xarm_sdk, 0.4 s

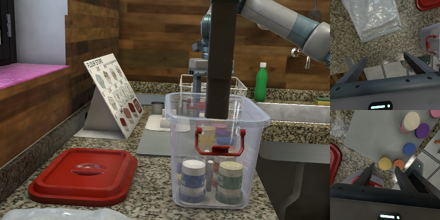R 498 -76 138, 0 0 -100, -88 -47 0, 70. L 480 556 310, 0 0 -100, 0 -100 0, 128. Base. Camera 485 1005 392, 13 -96 -23, -99 -14 4
right.set_servo_cartesian([497.7, -76.1, 137.6, 179.9, -0.2, -61.7])
right.set_gripper_position(464)
left.set_servo_cartesian([480.5, 555.8, 309.7, 179.9, 0.1, 0.1])
left.set_gripper_position(850)
base.move(0.0, 0.0, 0.0)

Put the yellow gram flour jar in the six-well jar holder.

right.set_servo_cartesian([498.2, -75.9, 101.9, 179.8, -0.2, -61.7])
left.set_servo_cartesian([480.6, 555.7, 309.8, 179.9, 0.1, 0.1])
base.move(0.0, 0.2, 0.0)
